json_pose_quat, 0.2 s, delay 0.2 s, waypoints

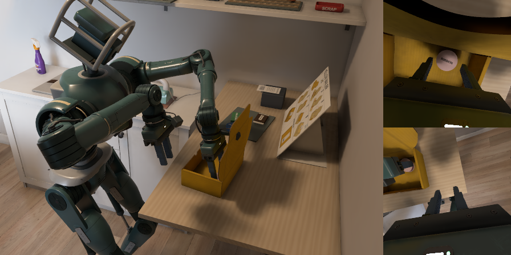R 366 -169 1097, 26 -2 -97, -8 -100 0, 30. L 499 -6 969, 24 -4 -97, -15 -99 1, 67. Base. Camera 692 -993 1726, -25 83 -51, 95 30 3
{"right": {"position": [0.366, -0.169, 1.097], "rotation": [0.006, 0.991, -0.037, 0.132], "gripper": 0.030}, "left": {"position": [0.499, -0.006, 0.969], "rotation": [0.013, 0.989, -0.074, 0.124], "gripper": 0.067}, "base": [0.000, 0.000, 0.000]}

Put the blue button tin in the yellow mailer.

{"right": {"position": [0.365, -0.169, 1.097], "rotation": [0.005, 0.990, -0.036, 0.133]}, "left": {"position": [0.490, 0.010, 1.010], "rotation": [0.012, 0.990, -0.074, 0.123]}}
